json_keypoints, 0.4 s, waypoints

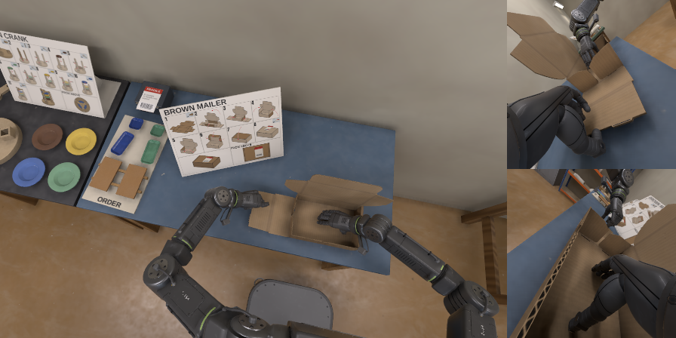R 436 -27 13, 1 3 -100, 24 97 3, 81, tips 13 -9 103, 18 89 104, 3 90 105, -11 90 102, -24 88 86. L 451 259 19, 8 -22 -97, -30 92 -23, 20, tips 13 -16 91, 14 -61 91, 5 -37 62, -8 -34 56, -18 -33 50. Base. Camera 191 230 1098, 35 7 -93, 21 -98 1
{"right": {"points": [434.5, -30.2, 133.0, 424.2, -75.8, 11.6, 447.9, 22.0, 14.5], "thumb": [12.8, -9.1, 103.2], "index": [17.8, 89.2, 104.2], "middle": [3.3, 89.8, 105.3], "ring": [-10.5, 90.1, 102.4], "little": [-24.0, 88.0, 85.7]}, "left": {"points": [441.7, 285.8, 136.0, 445.0, 278.0, 14.6, 457.2, 240.5, 24.1], "thumb": [13.3, -15.9, 91.0], "index": [13.9, -61.3, 91.0], "middle": [5.1, -36.6, 62.5], "ring": [-8.5, -33.6, 55.9], "little": [-17.8, -32.8, 50.4]}, "base": [0.0, 0.0, 0.000]}

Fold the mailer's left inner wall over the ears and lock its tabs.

{"right": {"points": [435.8, -27.1, 123.2, 423.5, -76.1, 3.3, 447.3, 21.7, 3.2], "thumb": [13.6, -6.3, 103.7], "index": [17.8, 89.4, 104.2], "middle": [2.3, 91.6, 106.6], "little": [-23.6, 87.4, 86.4]}, "left": {"points": [442.5, 294.0, 124.5, 445.9, 283.9, 3.6, 457.0, 250.0, 12.4], "thumb": [15.2, -19.3, 90.2], "index": [13.9, -61.5, 91.0], "middle": [5.0, -36.8, 62.2], "ring": [-8.1, -33.6, 56.2], "little": [-17.5, -32.8, 50.5]}, "base": [0.1, 0.0, 0.000]}
